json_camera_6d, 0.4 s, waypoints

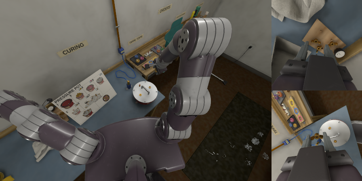R 152 -148 737, -1 9 100, 37 93 -8, 43. L -638 209 802, -1 50 87, -93 -32 17, 55. Base. Camera 882, 0 -50 -87
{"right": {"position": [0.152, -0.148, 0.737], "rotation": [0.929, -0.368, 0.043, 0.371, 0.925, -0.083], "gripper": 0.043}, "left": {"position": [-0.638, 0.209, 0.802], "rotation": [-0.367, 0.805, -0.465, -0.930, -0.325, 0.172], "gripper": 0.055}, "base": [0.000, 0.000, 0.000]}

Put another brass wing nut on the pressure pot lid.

{"right": {"position": [0.152, -0.149, 0.737], "rotation": [0.929, -0.368, 0.044, 0.370, 0.925, -0.083], "gripper": 0.033}, "left": {"position": [-0.634, 0.227, 0.848], "rotation": [-0.405, 0.793, -0.456, -0.914, -0.358, 0.191], "gripper": 0.055}, "base": [0.000, 0.000, 0.000]}
